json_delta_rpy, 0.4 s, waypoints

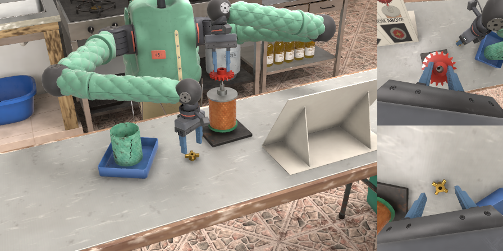R 830 -31 58, 0 0 -100, 61 -79 0, 70. L 683 121 267, 41 -8 -91, -19 -98 0, 33. Camera 2121 -261 919, -85 15 -51, 20 98 -5

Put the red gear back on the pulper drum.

{"right": {"position": {"x": -0.1, "y": -0.3, "z": 0.1}, "rotation": {"roll": 0.4, "pitch": -0.7, "yaw": -0.1}}, "left": {"position": {"x": -0.9, "y": 0.1, "z": -13.1}, "rotation": {"roll": 0.1, "pitch": -0.3, "yaw": 1.1}, "grip": 0.21}}
